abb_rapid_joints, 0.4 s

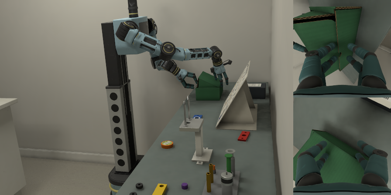R joints 56 -5 -44 38 51 -70 89, 605 30 105, 12 41 -91, 46 -83 -31, 71, tips 18 -44 131, 19 44 131, -19 44 131, -19 -45 131. L joints 8 6 -62 101 -39 -89 63, 427 15 90, 73 21 -65, -67 3 -74, 27, tips 18 20 131, 19 -23 132, -19 -20 131, -19 20 131. Torso joints 790. Base. Camera 779 -2093 610, -30 92 -27, 95 29 -8
T_ROB_R: MoveAbsJ [56.1,-4.7,-43.7,38.1,51.3,-69.8,89.3], vmax, fine, tool0;
T_ROB_R: g_MoveTo 71.2;
T_ROB_R: Set_thumb [18.5,-43.8,131.1];
T_ROB_R: Set_index [18.6,43.6,131.2];
T_ROB_R: Set_middle [-18.6,43.9,131.2];
T_ROB_R: Set_ring [-18.6,-45.4,131.0];
T_ROB_L: MoveAbsJ [8.3,5.5,-61.8,101.0,-38.5,-88.6,63.5], vmax, fine, tool0;
T_ROB_L: g_MoveTo 27.2;
T_ROB_L: Set_thumb [18.4,20.3,131.4];
T_ROB_L: Set_index [18.6,-23.2,131.9];
T_ROB_L: Set_middle [-18.6,-20.0,130.6];
T_ROB_L: Set_ring [-18.6,19.8,131.3];
Set_torso [790.1];
Set_base [0.0,0.0,0.0];

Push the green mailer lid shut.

T_ROB_R: MoveAbsJ [55.8,-4.7,-44.3,38.2,50.7,-69.4,89.2], vmax, fine, tool0;
T_ROB_R: g_MoveTo 71.5;
T_ROB_R: Set_thumb [18.5,-43.9,131.1];
T_ROB_R: Set_index [18.6,43.9,131.2];
T_ROB_R: Set_middle [-18.6,44.3,131.2];
T_ROB_R: Set_ring [-18.6,-38.4,132.0];
T_ROB_L: MoveAbsJ [7.1,6.3,-63.1,103.4,-39.7,-90.4,63.9], vmax, fine, tool0;
T_ROB_L: g_MoveTo 25.6;
T_ROB_L: Set_thumb [18.3,20.6,131.3];
T_ROB_L: Set_index [18.6,-21.0,131.6];
T_ROB_L: Set_middle [-18.6,-20.2,130.6];
T_ROB_L: Set_ring [-18.6,20.1,131.4];
Set_base [0.0,-0.1,0.0];
